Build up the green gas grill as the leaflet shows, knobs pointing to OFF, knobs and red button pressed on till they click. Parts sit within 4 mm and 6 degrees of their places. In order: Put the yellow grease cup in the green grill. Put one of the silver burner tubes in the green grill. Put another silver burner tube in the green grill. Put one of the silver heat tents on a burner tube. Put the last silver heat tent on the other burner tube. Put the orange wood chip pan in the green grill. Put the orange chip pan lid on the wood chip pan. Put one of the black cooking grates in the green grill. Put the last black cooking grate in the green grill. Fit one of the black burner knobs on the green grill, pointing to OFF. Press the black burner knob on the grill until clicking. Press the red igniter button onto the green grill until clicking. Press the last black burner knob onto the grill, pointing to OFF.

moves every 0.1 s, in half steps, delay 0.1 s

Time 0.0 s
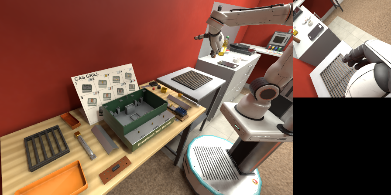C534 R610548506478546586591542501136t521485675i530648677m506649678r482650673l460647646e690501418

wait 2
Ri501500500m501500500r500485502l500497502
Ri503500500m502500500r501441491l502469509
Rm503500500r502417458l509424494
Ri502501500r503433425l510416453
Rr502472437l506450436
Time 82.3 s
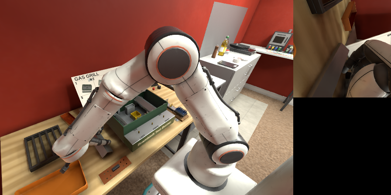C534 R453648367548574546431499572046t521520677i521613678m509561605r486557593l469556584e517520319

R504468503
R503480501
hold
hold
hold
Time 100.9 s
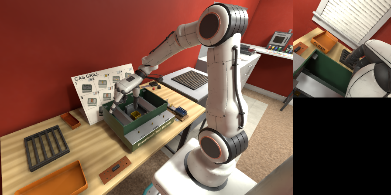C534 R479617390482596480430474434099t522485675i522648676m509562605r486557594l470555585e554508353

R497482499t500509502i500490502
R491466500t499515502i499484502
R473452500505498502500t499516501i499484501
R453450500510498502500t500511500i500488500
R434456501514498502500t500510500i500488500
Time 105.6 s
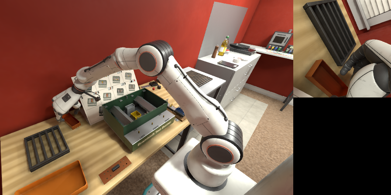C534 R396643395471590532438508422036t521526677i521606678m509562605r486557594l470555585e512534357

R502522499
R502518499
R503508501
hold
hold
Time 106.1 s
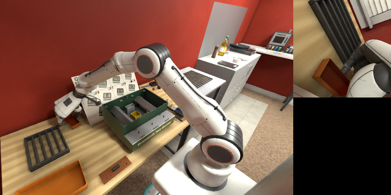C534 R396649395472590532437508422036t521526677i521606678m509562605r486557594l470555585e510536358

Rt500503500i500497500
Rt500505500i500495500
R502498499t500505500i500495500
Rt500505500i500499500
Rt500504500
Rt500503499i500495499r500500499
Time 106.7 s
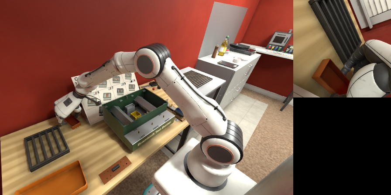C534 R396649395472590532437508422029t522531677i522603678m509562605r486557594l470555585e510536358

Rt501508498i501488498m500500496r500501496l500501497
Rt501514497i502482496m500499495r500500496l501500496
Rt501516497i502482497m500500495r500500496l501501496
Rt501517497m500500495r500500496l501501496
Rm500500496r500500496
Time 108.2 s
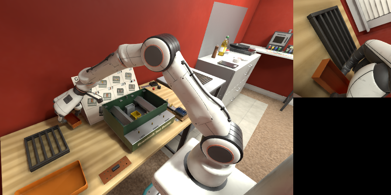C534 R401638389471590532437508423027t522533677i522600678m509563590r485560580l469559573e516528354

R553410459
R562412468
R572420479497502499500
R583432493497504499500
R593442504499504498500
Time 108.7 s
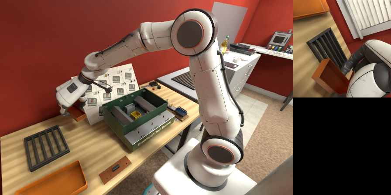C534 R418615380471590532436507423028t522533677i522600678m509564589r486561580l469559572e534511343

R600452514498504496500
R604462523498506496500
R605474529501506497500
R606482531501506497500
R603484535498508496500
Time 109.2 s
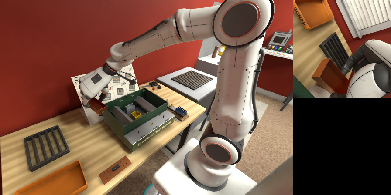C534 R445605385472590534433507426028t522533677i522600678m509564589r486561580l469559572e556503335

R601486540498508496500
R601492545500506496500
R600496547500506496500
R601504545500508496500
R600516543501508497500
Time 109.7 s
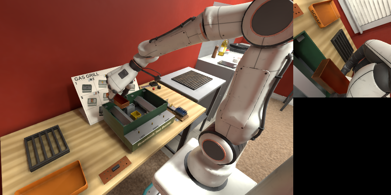C534 R473603396474590535429506430028t522533677i522600678m509564589r486561580l469559572e568500327

R593536537501506497500
R583554534501506497500
R560568522
R537572513
R518562505500502496500
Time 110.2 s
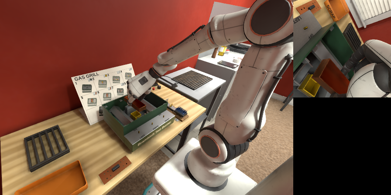C534 R494616404476590536425506434028t522533677i522600678m509564589r486561580l469559572e570500327

R508542503
R504520498
R504504498
hold
hold
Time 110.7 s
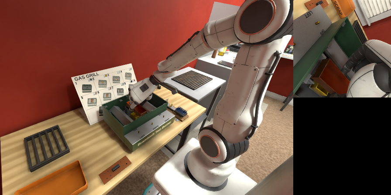C534 R495624404477591536425507434028t522533677i522600678m509564589r486561580l469559572e568501332

hold
hold
R500498500
R498500501
R500500500
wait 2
R500500500
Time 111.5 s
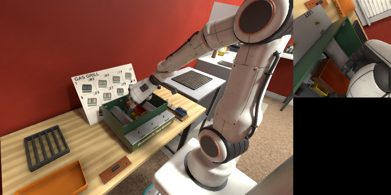C534 R495625405477591536425507434028t522533677i522600678m509564589r486561580l469559572e568501332

R499504498502502499500
R499508498
R501510497
R502510499
R502510499
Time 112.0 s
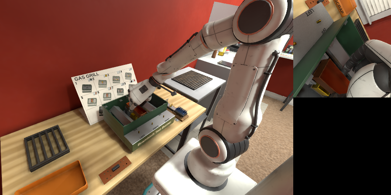C534 R495627404478590537425508435028t522533677i522600678m509564589r486561580l469559572e567501333

R500508500
R500506500t502517496i501484496
R502506499
R502506499
R502504499
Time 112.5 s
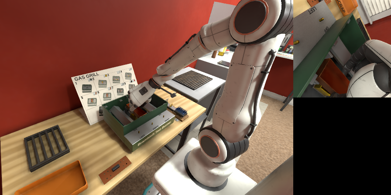C534 R495629405478590537425508435027t522533676i521600678m509564589r486561580l469559572e566501335

R502498499
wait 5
Rt501512498i502488498
Rt500503500i500497500
Rt500499500i500501500
Rt500499500i500501500
Rt500498500i500501500
Rt500498500i500502500
Rt500496500i500504500
hold
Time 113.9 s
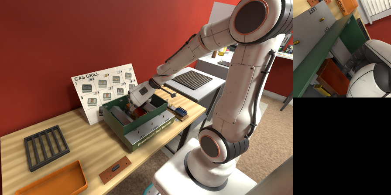C534 R495629405478590537425508435032t522530677i521603678m509564589r486561580l469559572e566501335

Rm500498507r500497504l501497504
Rm500499508r500498504l500498504
Rt500499500m500500508r500497509l501498508
Rm500500508r500499506l501499506
Rm500499507l500500503
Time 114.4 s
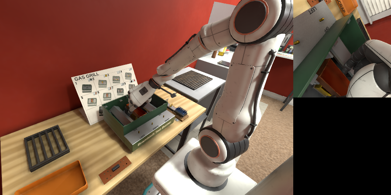C534 R495629405478590537425508435036t522527677i521606678m509563597r486558585l469557578e566501335

Rm500499505r500500503l500500502
Rr500500503l500500502
Rr500500503l501500502
Rm500500501r500500502l501500502
R499494498r500499502
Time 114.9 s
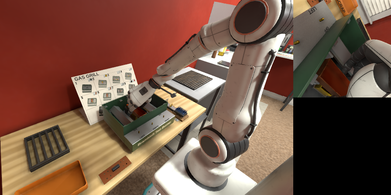C534 R495629405478590537425508435036t522526677i521606678m509562605r486558592l469556583e566501335

R499474498l501499501
R498448496499498503500t499504500i500496500
R495426485499490503500t499509500i500491500
R493420472498482501500t500512500i500488500
R493434461497476499500t500511500i500487500
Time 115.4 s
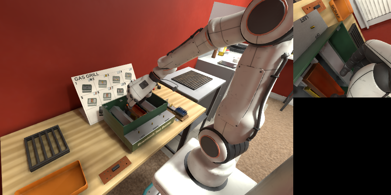C534 R494617402475590535428507431027t521533677i521600678m509561605r486557594l470555585e569500329

R494452454497472499500t500510500i500493500
R494468450497468499500t500503500i500494500
R493482448497468499500t500503500
R493490448497466499500t500501499i500496499
R492494446497466499500t501508498i502491497m500500498r500501497l500501498
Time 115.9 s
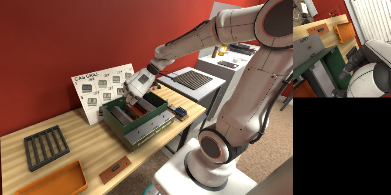C534 R491606388468591527449507414010t521543677i522589678m509561605r486557594l470555585e573500322

R492500446496466500500t500501500i500498500m499500500r500501500l500501500
R494504445496466502500t501505499i501494499m500500498r500500499l500500499
R492504446496466502500t500509497i501490497m500500496r500500496l500500496
R491504444496464500500t499498501i499504501m500500501r500500501l500499501
R490506447496464500500t499494502l500500502
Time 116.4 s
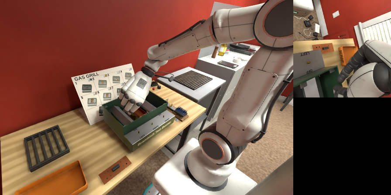C534 R488606373461591514480506402000t522553674i524577675m509562602r486557590l470556581e572500323

R490506447496466500500
R490504447496466500500
R490504447496466500500
R490504447496466502500
R490506447498466501500
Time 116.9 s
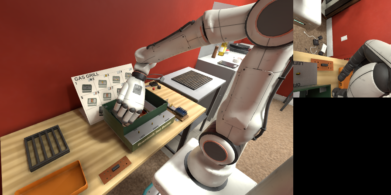C534 R485608357459591498512503401007t521545676i522587678m509562605r486557594l469556584e569500326

R488506448497466499500
R487508449496468500500
R487512449496468500500
R488518448496466500500
R488526448496468502500
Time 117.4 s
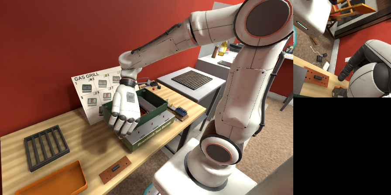C534 R482611342462591484543502410008t521545676i522587678m509562605r486557594l469556584e563501329

R489534450496470502500
R491550453498472501500
R494564459498474501500
R497572470497482499500
R501570484498490501500
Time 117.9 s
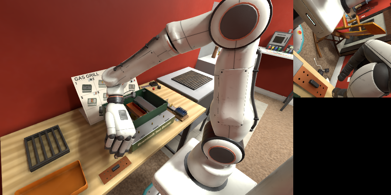C534 R479624329468591473566500425008t521545676i522587678m509562605r486557594l469556584e551503332

R503554492
R504534498501498502500
R503514501
R503502501500500500500
R503498501
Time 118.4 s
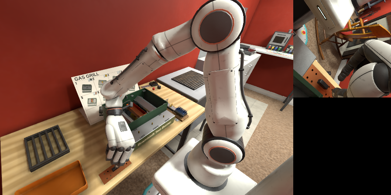C534 R479635327469591471569500427008t521545676i522587678m509562605r486557594l469556584e543506335

hold
R503502501
R503516501
R504532503
R504536503
R505532502
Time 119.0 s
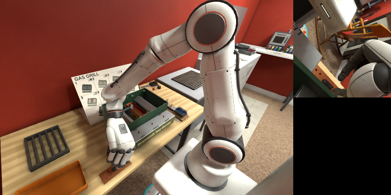C534 R479640327469591471568500427008t521545676i522587678m509562605r486557594l469556584e540507336

R504526500
R503524501
R503522501
R503518501
R502510499
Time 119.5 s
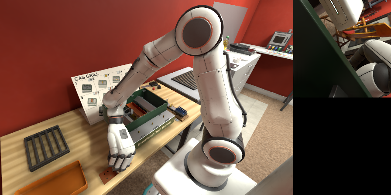C534 R479648327469591471569500427007t521545676i522587678m509562605r486557594l469556584e535510339

Rt500503500i500497500
Rt500505500i500495500
Ri501495500
Rt500504500i501494500
Rt500499500i501493500
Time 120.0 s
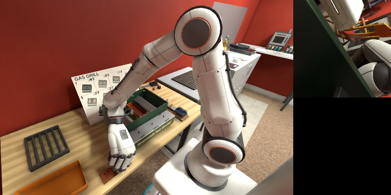C534 R480648327469590470569499427003t521548677i522585679m509562605r486557594l469556584e535510339

Ri501492499
Ri501490499
Rt501506498i502491497r500500499l501500500
Rt501512497i502487495m500500496r500500496l501500497
Rt502518496i504482493l501501496
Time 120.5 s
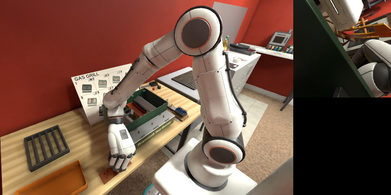C534 R480648327469590470569499427000t521549676i523579679m509562605r486557593l470556584e535510339

Ri503483494m500500495r500500496
Rm500500495r500500496l501501496
Rt501515495r500500496
Rm500500496r500501496l500501497
Rm500500496r499501496l500501497
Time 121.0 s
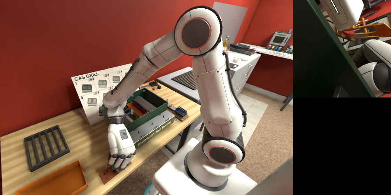C534 R479648327469590470568499427000t521551677i523579679m509562597r486557586l470557578e535510339

hold
Rm500500496r500501496l500501497
R500502500
R500480500m500501496r500502497l500501498
R500450500
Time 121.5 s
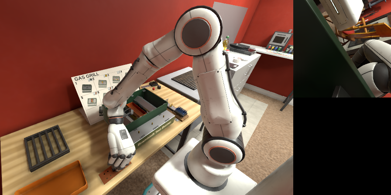C534 R479648327469591471568499427000t521551676i523578679m509562592r486559581l469559573e535510339

R502416499t501513496i502486495m500502498r499502499l500500499
R501400502500502500500t501511497i502487496
R502396508500506500500t501513496i502486495
R502394519498510501500t502515495i503484494
R508402536497520499500i503483494
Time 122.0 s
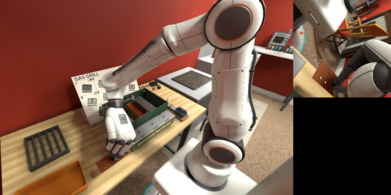C534 R479623328468591473566501425000t521551676i523578679m509564589r486561580l469559572e549504333

R513416549499530498500
R515438559500534500500
R515456564498538501500
R515474564498538501500
R517484563500538500500
